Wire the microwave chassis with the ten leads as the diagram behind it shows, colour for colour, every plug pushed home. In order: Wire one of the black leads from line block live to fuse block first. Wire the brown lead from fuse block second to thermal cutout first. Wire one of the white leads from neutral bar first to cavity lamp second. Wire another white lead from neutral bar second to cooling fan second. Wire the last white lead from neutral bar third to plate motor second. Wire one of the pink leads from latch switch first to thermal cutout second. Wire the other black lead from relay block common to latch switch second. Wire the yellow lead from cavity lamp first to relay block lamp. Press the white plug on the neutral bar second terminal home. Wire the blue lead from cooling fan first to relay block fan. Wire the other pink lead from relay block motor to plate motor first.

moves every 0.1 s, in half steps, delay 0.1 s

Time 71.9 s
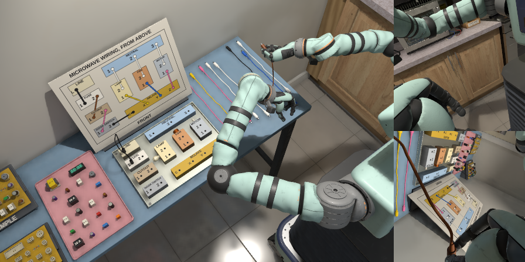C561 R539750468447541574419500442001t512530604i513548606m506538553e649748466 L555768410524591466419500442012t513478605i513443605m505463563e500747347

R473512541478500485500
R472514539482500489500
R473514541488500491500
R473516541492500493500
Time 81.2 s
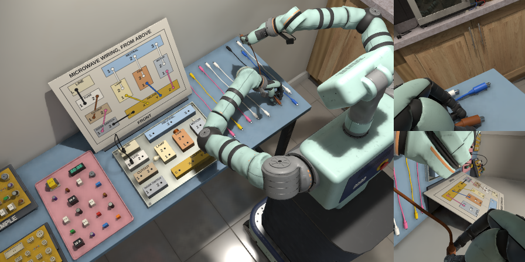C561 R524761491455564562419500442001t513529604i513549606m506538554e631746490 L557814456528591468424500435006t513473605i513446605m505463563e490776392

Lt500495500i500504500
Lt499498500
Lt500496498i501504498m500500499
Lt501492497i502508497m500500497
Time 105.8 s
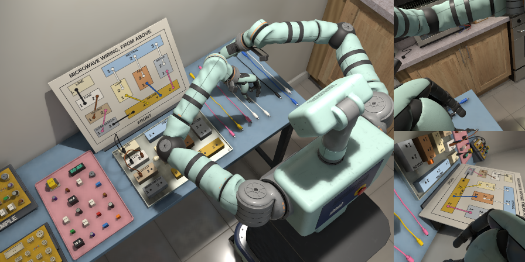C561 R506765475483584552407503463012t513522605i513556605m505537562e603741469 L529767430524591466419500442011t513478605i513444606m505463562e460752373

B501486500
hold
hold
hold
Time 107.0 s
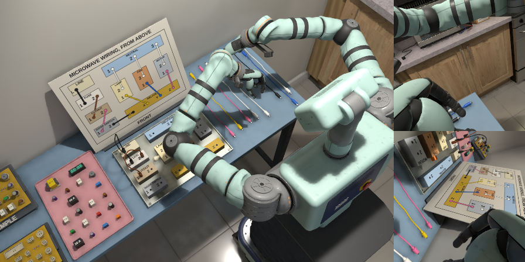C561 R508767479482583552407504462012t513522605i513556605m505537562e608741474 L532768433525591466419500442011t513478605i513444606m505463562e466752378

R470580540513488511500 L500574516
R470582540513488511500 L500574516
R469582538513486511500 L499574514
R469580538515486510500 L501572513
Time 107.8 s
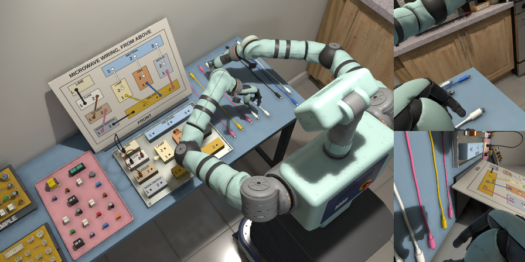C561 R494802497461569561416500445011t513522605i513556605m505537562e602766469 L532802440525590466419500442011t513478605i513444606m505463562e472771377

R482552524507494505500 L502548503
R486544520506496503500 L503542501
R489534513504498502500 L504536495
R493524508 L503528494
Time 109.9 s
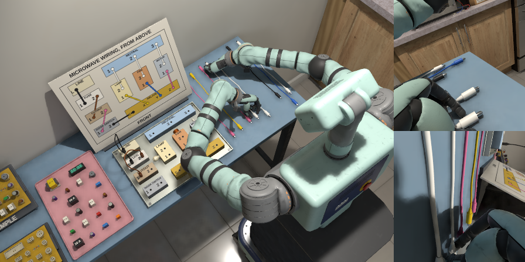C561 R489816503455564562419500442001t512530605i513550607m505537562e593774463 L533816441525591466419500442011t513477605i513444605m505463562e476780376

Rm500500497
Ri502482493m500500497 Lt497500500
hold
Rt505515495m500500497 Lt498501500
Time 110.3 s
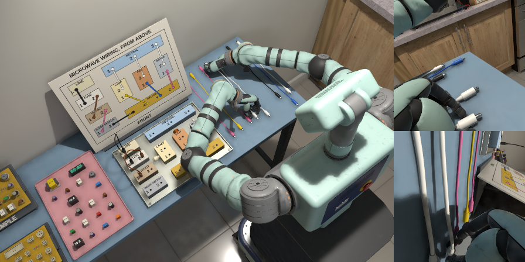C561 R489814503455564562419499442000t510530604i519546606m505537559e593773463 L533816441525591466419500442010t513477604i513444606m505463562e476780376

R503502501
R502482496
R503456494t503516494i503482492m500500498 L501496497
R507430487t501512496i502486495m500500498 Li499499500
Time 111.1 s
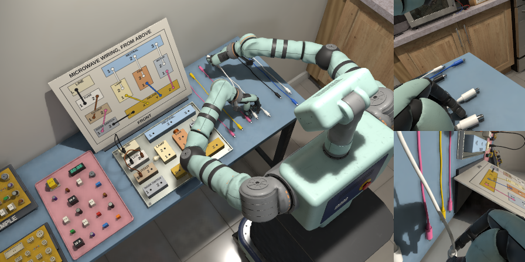C561 R492798500456564562419500442001t509528604i514547606m505537554e600765469 L533815441525591465418500442012t510478604i512444606m505463562e476780376

R524406461t502515495i502485494e526450517 L501494497
R528410456t502516494i503484493 Lt501500500
R532412452t503517494i503483493
R534418451
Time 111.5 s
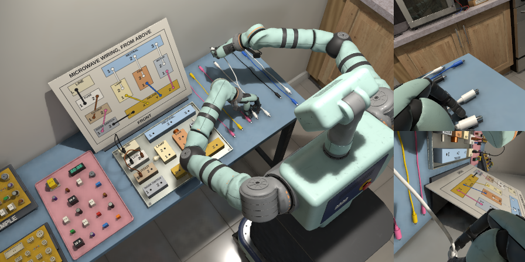C561 R497778492456564563418500442001t507529604i514546605m505538553e607755473 L533814440524591465418500442011t512478604i512444606m505463562e476779376

R534426451
R530442455i501485493
R526460460
R516478475t508514496
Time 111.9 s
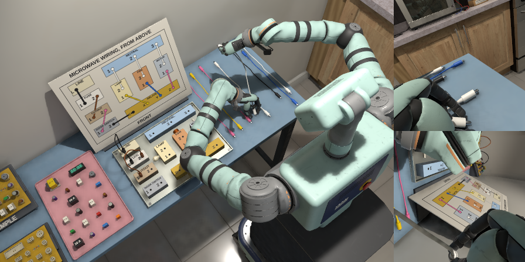C561 R504763482456564563418500442000t503530603i516545605m505538553e613746474 L533814440525591465418500442011t512478605i512444606m505463562e476779376

R506490490
R500496496500500500500t509510498i502490496
R501498497t509506500i501494498
hold
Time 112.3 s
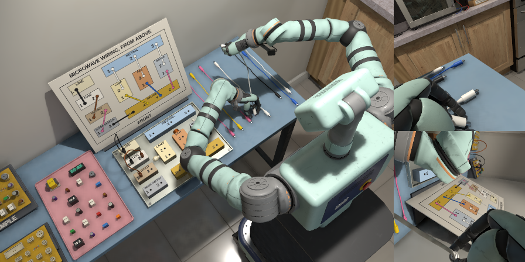C561 R506760479456564563418500442000t503530603i515544605m505538553e614744475 L533814440524591465418500442011t512478605i512444606m505463562e476779376

Rt507507499i499494498m500500501
hold
hold
hold
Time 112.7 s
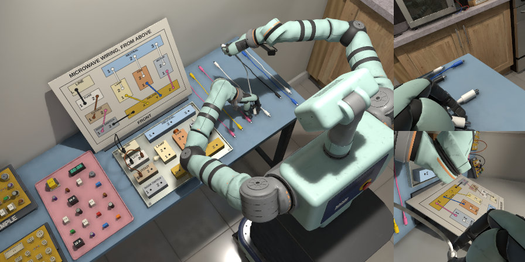C561 R506760479456564563418500442002t507528605i514546606m505538553e615744475 L533814440524591465418500442011t512478605i512444606m505463562e476779376

hold
hold
hold
R500492500
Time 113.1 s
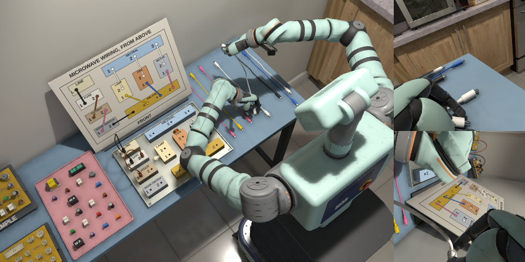C561 R506760479456564563418500442002t508528605i513547606m505538554e615744475 L533814440524591465418500442011t512478605i512444606m505463562e476779376

R499488503
R500490500
hold
hold
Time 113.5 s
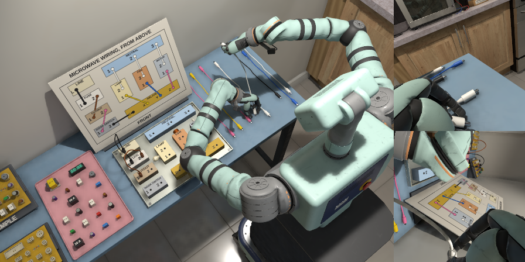C561 R506759479456564563418500442002t508528605i513547606m505538554e614744475 L533814440524591465418500442011t512478605i512444606m505463562e476779376

hold
L503498505500512500500
L502498512500522500500
L504496516500526500500
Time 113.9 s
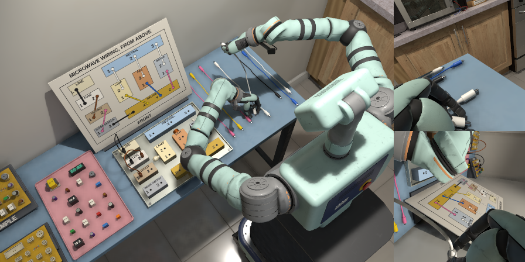C561 R506759479456564563418500442002t508528605i513547606m505538554e614744475 L533814441523591464416500446011t512478605i512444606m505463562e477779378

L504496516501528502500
L503498514503528501500
R501496497 L504496511502524499500
L503496505500514500500
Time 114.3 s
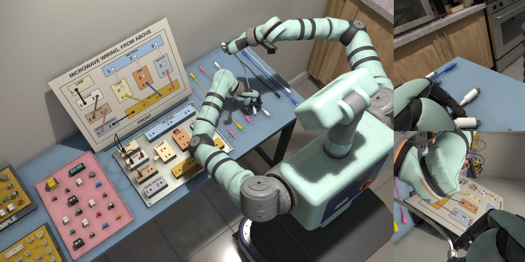C561 R506759479456564563418500442002t508528605i513547606m505538554e614744475 L534815445515591461407500464011t512478605i512444606m505463562e484775386

hold
hold
Lt500497500i500504500
Lt501495500i501506500
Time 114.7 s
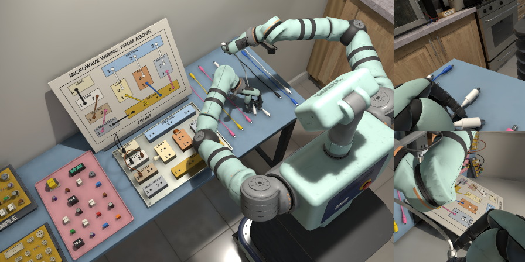C561 R506759479456564563418500442002t508528605i513547606m505538554e614744475 L534814446513591460405500470011t512478605i512444606m505463562e487774389

Lt500495500i501507500
Lt500495500i501507500
Lt500495500i501506500
Lt500499500
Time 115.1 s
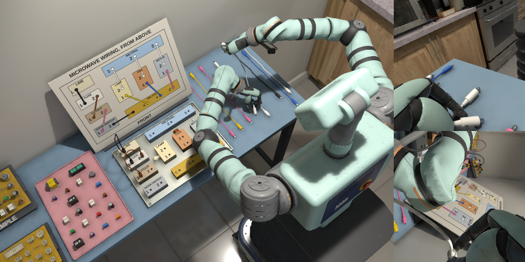C561 R506759479456564563418500442002t508528605i513547606m505538554e614744475 L534814446513591460405500470003t513473605i513450606m505463562e487774389

Lt501496499i501506498
Lt501492497i501509496m500500498
Lt501488496i502511495m500500497
Lt501487496i502512496
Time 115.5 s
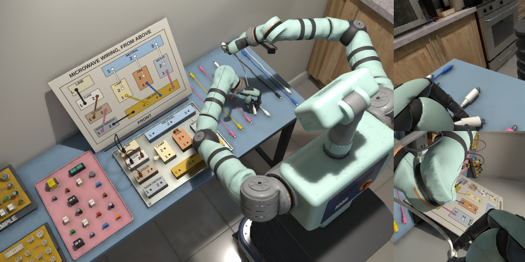C561 R506759479456564563418500442002t508528605i513547606m505538554e614744475 L534814446513591460405500470002t513473605i514453606m505463562e487774389

Li502512496m500500497
hold
Lm500500497
hold
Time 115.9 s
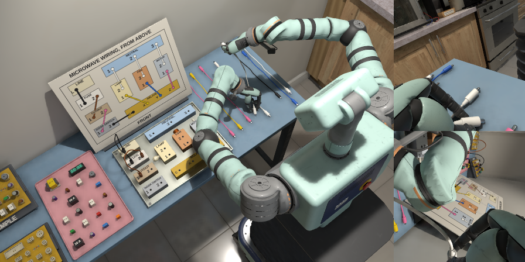C561 R506759479456564563418500442002t508528605i513547606m505538554e614744475 L534814446513591460405500470001t513472605i514453606m505463558e487774389

Lt501492498i501507497m500501500
Lt500500499i499498499m500501503
Lt500505500i499492500m500501504
Lt500506500i499491500m500501503
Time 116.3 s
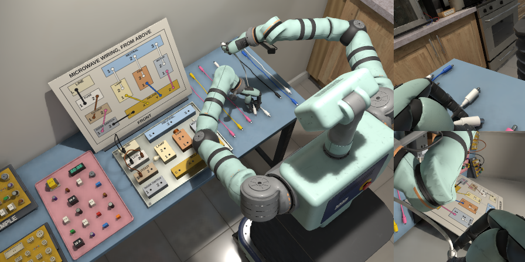C561 R506759479456564563418500442002t508528605i513547606m505538554e614744475 L534814446513591460405500470002t513473604i513451605m506464558e487774389

Li499492500m500500502
Li500497500m500500502
Lt500501500m500499501
Lm500499501
hold
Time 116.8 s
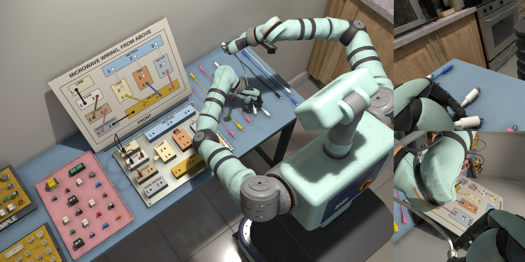C561 R506759479456564563418500442002t508528605i513547606m505538554e614744475 L534814446513591460405500470011t513478604i513443605m506464562e487774389

hold
L499496498
Lt500497500i500503500
Lt500495500i500505500
L501496497t500495500i500505500
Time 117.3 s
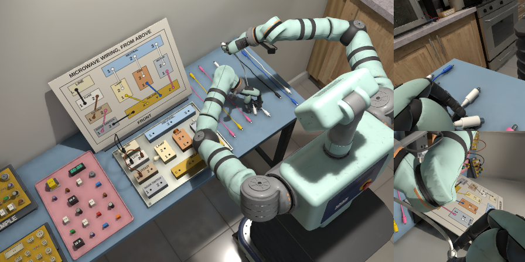C561 R506759479456564563418500442002t508528605i513547606m505538554e614744475 L534814446513591460405500470011t513478604i513444605m506464562e487774389

Lt500495500i500505500
Lt500495500i500506500
Lt500496500i501506500
Lt500499499i500503499
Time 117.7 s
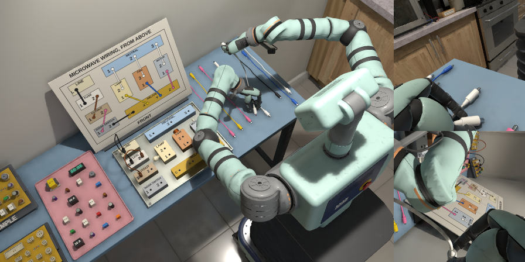C561 R506759479456564563418500442002t508528605i513547606m505538554e614744475 L534814446513591460405500470003t513472605i513450606m506464562e487774389

Lt500495498i501506497m500500499
Lt501490497i502509496m500500497
Lt501488496i502511496
Lm500500497
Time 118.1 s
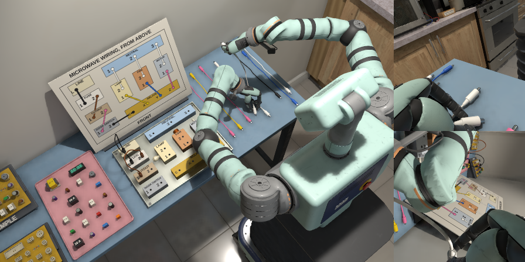C561 R506759479456564563418500442002t508528605i513547606m505538554e614744475 L534814446513591460405500470001t513472604i513452605m506463561e487774389

Lm500500497
hold
Lm500500497
hold
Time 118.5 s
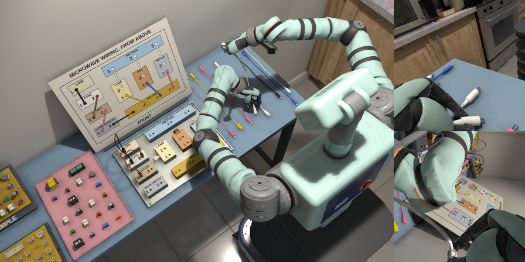C561 R506759479456564563418500442002t508528605i513547606m505538554e614744475 L534814446513591460405500470001t513471604i514452605m506463557e487774389

L499494498
R501498490496502500500 L496478500503500501500m500500498
R505500484492504498500 L490464503506498503500
R501504486485508497500 L488464502510496506500
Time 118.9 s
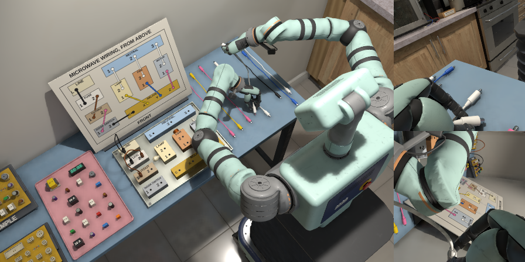C561 R506759478456566562418499443002t508528605i513547606m505538554e614744475 L533811447513591461405500470001t513471604i514452605m506463555e486773389

R495506487477510497500 L484468500513494507500m500499498
R491508489472512495500 L483472498515492506500
R491510492470514496500 L480476497517492506500
R489510493469514497500 L479478496518492508500
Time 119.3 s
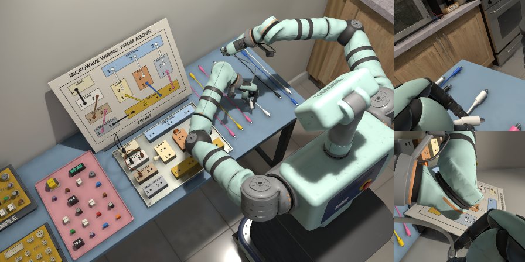C561 R506762476463577552413492451002t508528605i513547606m505538554e612743474 L529805448510595471406499465001t513471604i514452605m506462553e481770386

R489510493468514495500 L482478496518492508500
R489510493468514495500 L482478496518492508500
R489510493468514495500 L482478496519492510500
R488512495468514495500 L482480496519492510500
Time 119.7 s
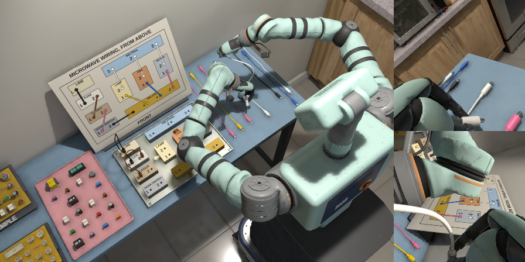C561 R503765474471589534408484464002t508528605i513547606m505538554e608744474 L525801448504599486409498459001t513471604i514452605m506462552e474770381

R488512495468514495500 L482480496518492508500
R489512493468514495500 L482478496518492508500
R490512494468514495500 L482478496519490510500
R490514494468514495500 L480480497519490510500
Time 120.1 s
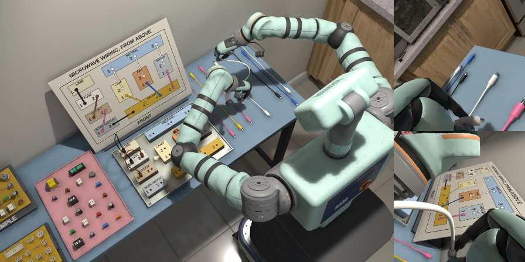C561 R500769473477596513404480479002t508528605i513547606m505538554e605745473 L520797448498600501412499452001t513471604i514452605m506462552e470770376

R490514494468514495500 L482480496518492508500
R490514494469514497500 L483480498518492508500
R490512494469516497500 L481480499519492510500e491510480
R490512494468516495500 L483480498519492510500
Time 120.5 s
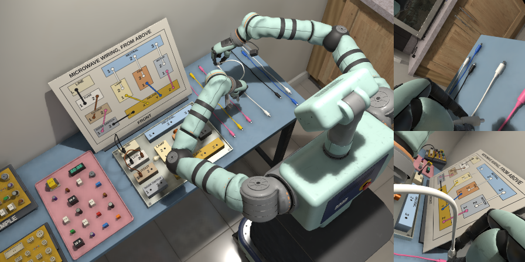C561 R498773472480598490402480495002t508528605i513547606m505538554e601747472 L515793449491598516416500446001t513471604i514452605m506462552e466770371

R492514493468514495500 L482480496519492510500
R492514493468514495500 L482480496519492510500
R490514494468514495500 L483480498518490508500
R490516494468514495500 L483480498518490508500
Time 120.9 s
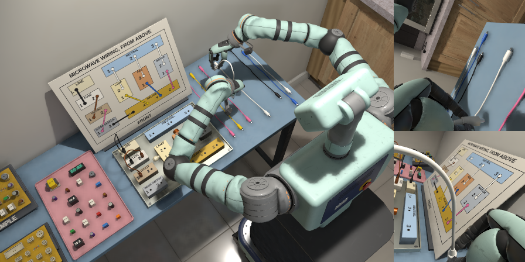C561 R495776470482593468402484511002t508528605i513547606m505538554e598750471 L511789449482594529419503441001t513471604i514452605m506462552e464771366

R493516495468514495500 L483480498519492510500
R493514495468514495500 L483482498519492510500
R492514493469516497500 L483482498519492510500
R491516492469516497500 L483480498519492510500
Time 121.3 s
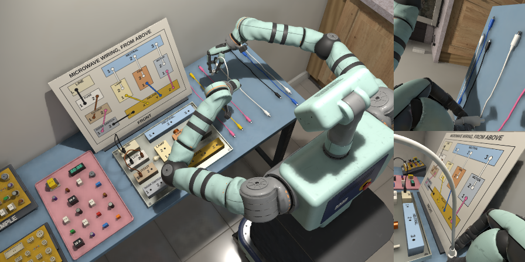C561 R493780469480582447403493524002t508528605i513547606m505538554e596754470 L506785449474587541423507436001t513471604i514452605m506462552e462773362

R493514495470514496500 L485482497518492508500
R495508496482508496500 L492488498512494505500
hold
hold
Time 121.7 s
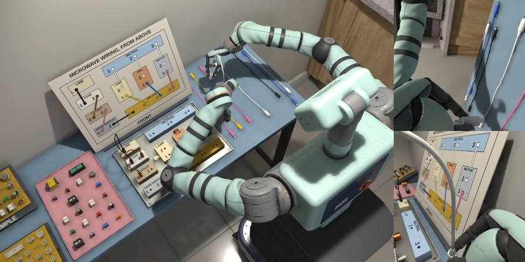C561 R491783467478573435406500533002t508528605i513547606m505538554e594758469 L503782450468581549426510434001t513471604i514452605m506462552e461775359

hold
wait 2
R504494500
L502498499
hold
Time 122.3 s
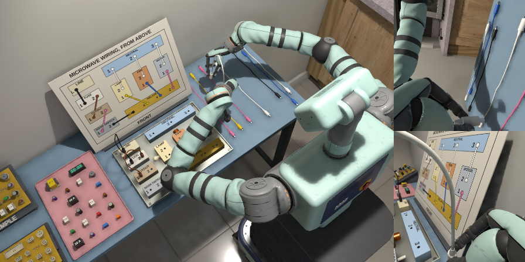C561 R492782468477573435406500533002t508528605i513547606m505538554e594758469 L503783450468581549426510434001t513471604i514452605m506462552e461775359

hold
hold
B500503500
B499511500
B499522499
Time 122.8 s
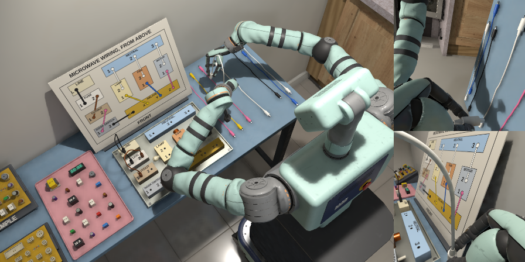C561 R491782468477573435406500533002t508528605i513547606m505538554e594758469 L503783450467581548426510434001t513471604i514452605m506462552e461775358

R494496490500500500500 L493496492 B498533499
B497543499
B497552499
B497558499
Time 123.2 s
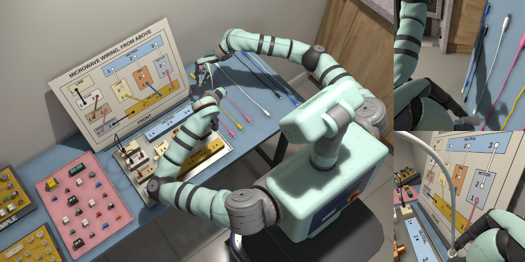C561 R479782457477572435406500533002t508528605i513547606m505538554e583758460 L491783439468581549426510434001t513471604i514452605m506462552e450775349

B496561499
B496564499
B496563499
B496561498
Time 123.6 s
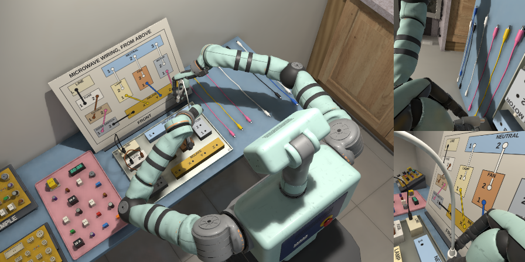C561 R458782440477572435406500533002t508528605i513547606m505538554e563758443 L469783422468581549425510434001t513471604i514452605m506462552e429775334

B496556499
B497548499
B498539499
B498530499
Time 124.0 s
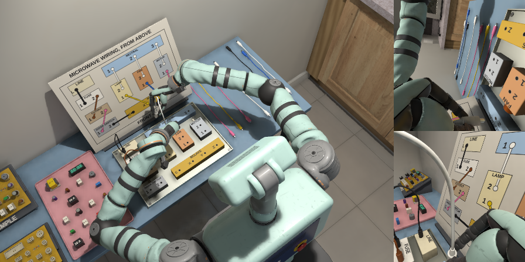C561 R439782425477573435406500534002t508528605i513547606m505538554e544758427 L451783407468581549425511435001t513471604i514452605m506462552e410775318

B499518500
hold
hold
hold
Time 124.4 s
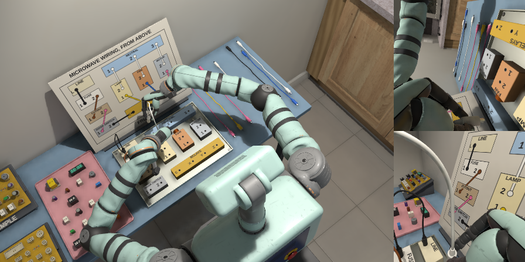C561 R434782421477573435406500534002t508528605i513547606m505538554e538758422 L446783403468581549425510435001t513471604i514452605m506462552e403775314

hold
hold
hold
hold
